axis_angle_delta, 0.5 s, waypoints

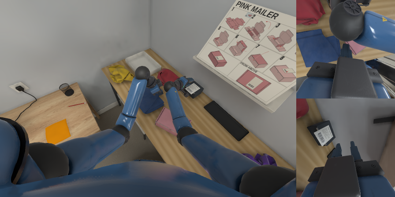R 707 -251 233, 58 -74 -34, 21 -27 94, 31. L 549 -33 278, 16 -47 -87, -95 -32 0, 0. Base. Camera 100 6 880, 55 5 -83, 9 -100 0

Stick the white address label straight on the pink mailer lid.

right position: 0.1 0.0 -12.4
left position: 0.1 0.1 -12.4
base: 0.0 0.0 0.0
